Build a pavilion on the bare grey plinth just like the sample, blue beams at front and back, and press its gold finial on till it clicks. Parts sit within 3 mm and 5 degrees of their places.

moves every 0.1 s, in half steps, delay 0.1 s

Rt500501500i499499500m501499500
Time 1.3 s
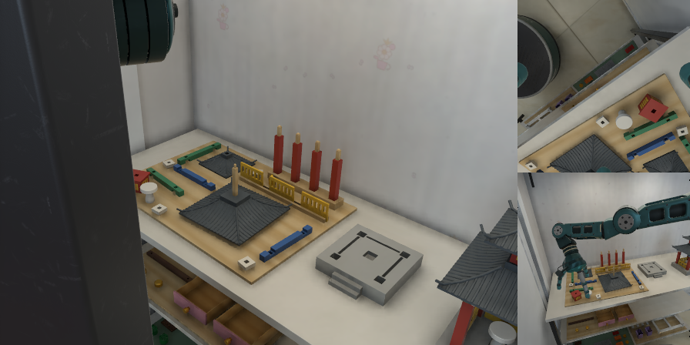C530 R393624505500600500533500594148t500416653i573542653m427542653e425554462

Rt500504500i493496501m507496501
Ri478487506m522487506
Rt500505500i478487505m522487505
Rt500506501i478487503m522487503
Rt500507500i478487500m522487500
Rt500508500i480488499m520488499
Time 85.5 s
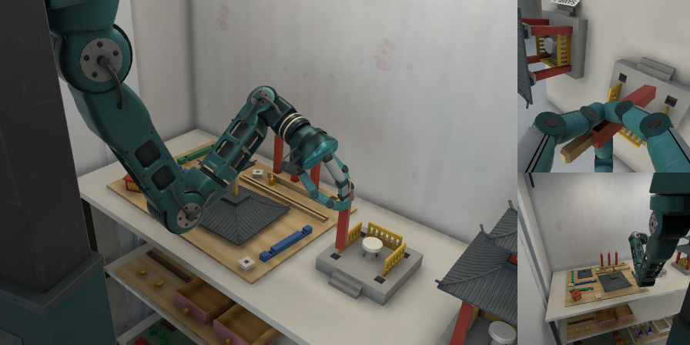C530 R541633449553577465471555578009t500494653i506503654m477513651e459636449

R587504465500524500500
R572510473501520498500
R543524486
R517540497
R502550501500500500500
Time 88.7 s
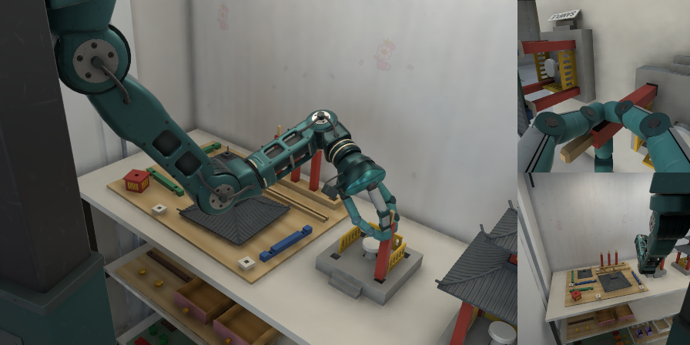C530 R559646444544577454486556581009t500494653i506503654m477513651e476627453

hold
R500502500
R500506500
R500506500
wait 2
R498502499
R498504499
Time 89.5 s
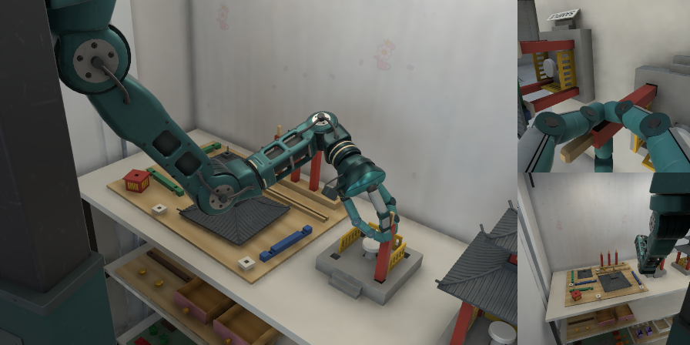C530 R559647444544577454486556581009t500494653i506503654m477513651e476627452

R498506499
R500508500
R500506500
hold
hold
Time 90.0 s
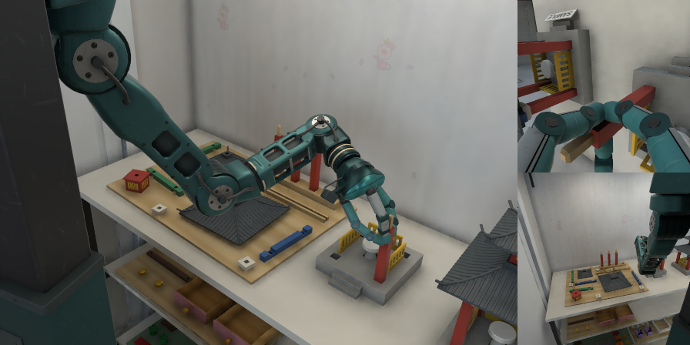C530 R559649444544577454486556581009t500494653i506503654m477513651e475627452

hold
R500516500501500498500
R500530500
R500526500
R500514500
R500506500
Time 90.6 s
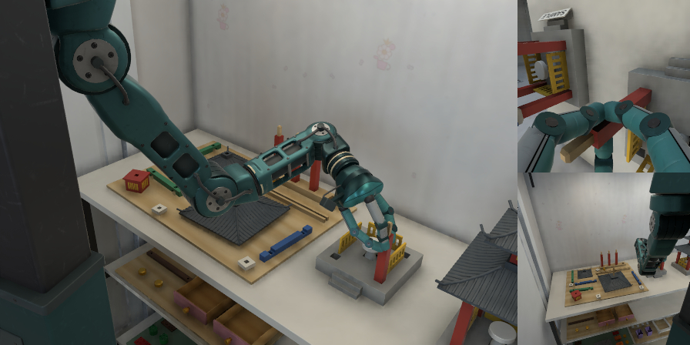C530 R559653444544577454487556582009t500494653i506503654m477513651e475628452

hold
hold
Rm495503499
hold
hold
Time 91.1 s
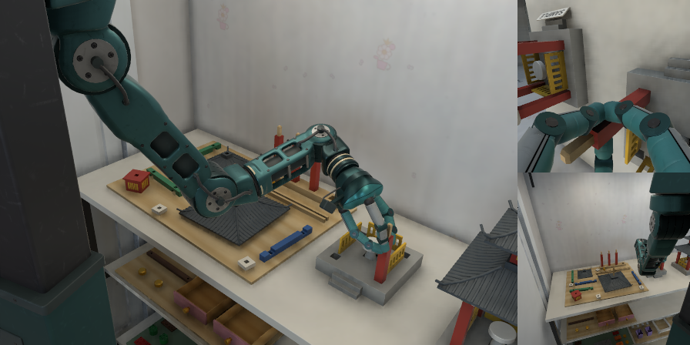C530 R559654444544577454486556582011t500495653i506503654m474515651e475628452

Rm495503499
Rm493504500
Rm495503501
Rm498501502
hold
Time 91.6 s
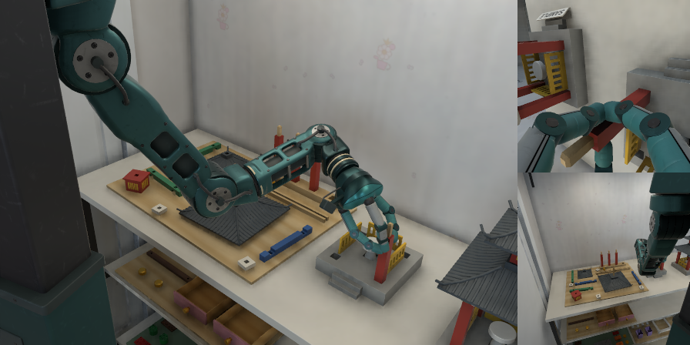C530 R559654444544577454486556582016t500495653i506503654m467519652e474628452

hold
R496500498
R496498496
R496486496
R499470497
R500460500
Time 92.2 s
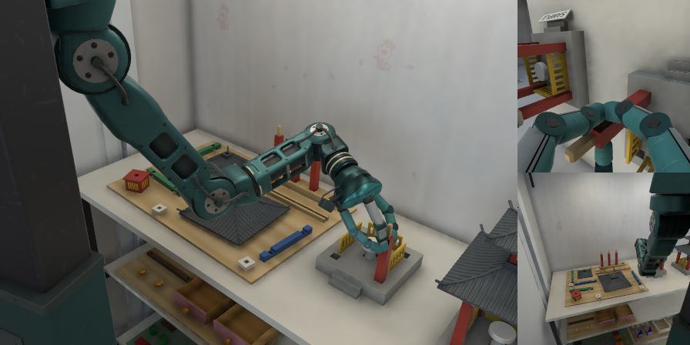C530 R558652443544577454486556582016t500495653i506503654m467519652e474629451

R500454500
R500454500
R499456502
R495466506506500496500
R487478513515498492500
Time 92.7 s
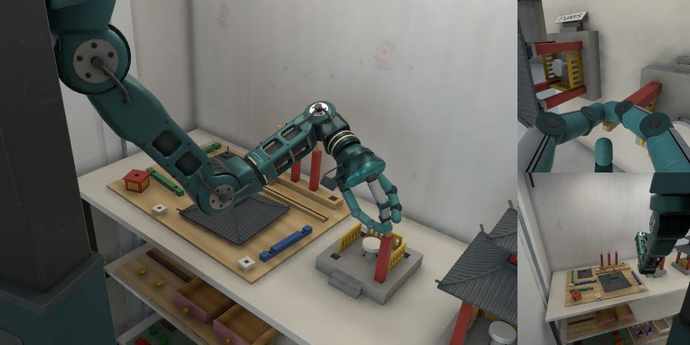C530 R558639443545578456487555583016t500495653i506503654m468519652e476627453

R479492525523498489500
R472502533530498486500
R472508538532498485500
R474510538532498485500
R477510542534498486500
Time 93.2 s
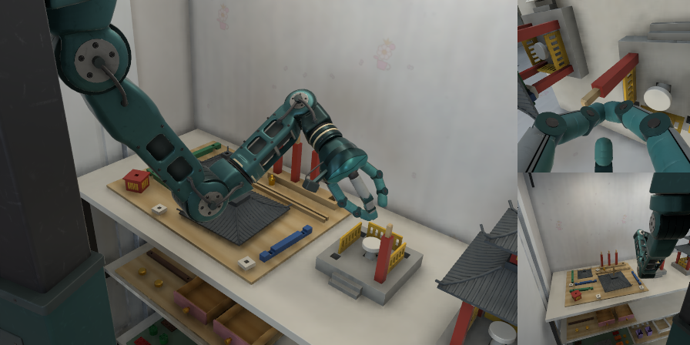C530 R552639452555580476490535593016t500495653i506503654m468519652e471630451

R477510542536500487500
R479508543536502487500
R479508546535502488500
R481506546535502488500
R482504545536502491500
